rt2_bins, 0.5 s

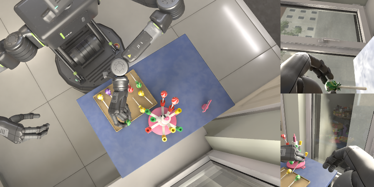R 401 -329 1063, 22 63 -74, 93 8 35, 47, tips 15 16 124, 23 77 126, 7 78 125, -10 40 66, -21 39 60. L 589 -103 933, 78 -8 -62, -17 93 -34, 19, tips 15 -30 124, 24 -64 125, 6 -64 125, -10 -43 56, -22 -42 51. Camera 667 -87 1899, -13 10 -99, 67 74 -1

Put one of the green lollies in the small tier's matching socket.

0 128 128 128 128 128 128 130 128 128 128 128 128 128 128 128 128 128 128 128 128 128 128 138 144 157 128 57 142 243 128 128 128 128 128 128 128 128 128 128 128 128 128 128 128
